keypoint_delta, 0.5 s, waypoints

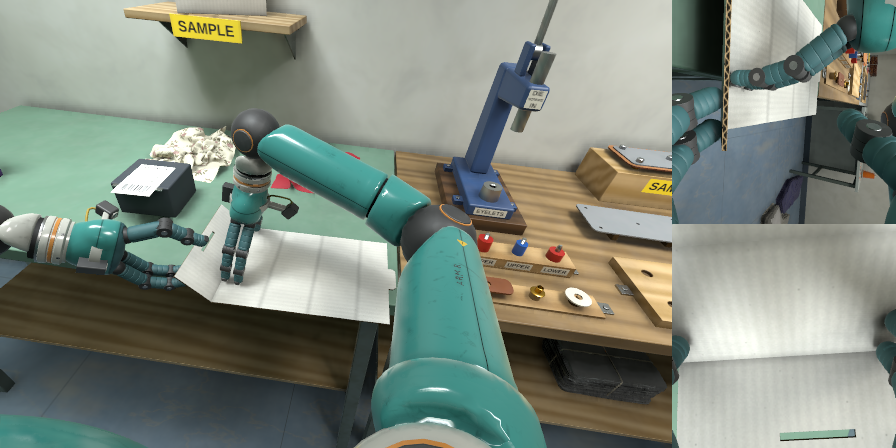R -140 440 473, -16 99 1, -11 -1 -99, 125, tips 0 -72 145, 12 71 146, -12 70 147. L -201 376 377, 85 43 31, 46 -89 -4, 74, tips 0 44 145, 12 -46 147, -12 -48 146. Base. Camera 458, 4 61 79, 100 -7 0

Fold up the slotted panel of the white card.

R500508498500499497500502506t500501501i500497502m500500500 L521490498491516500509483499t500500500i500506500m500511501 B500500500
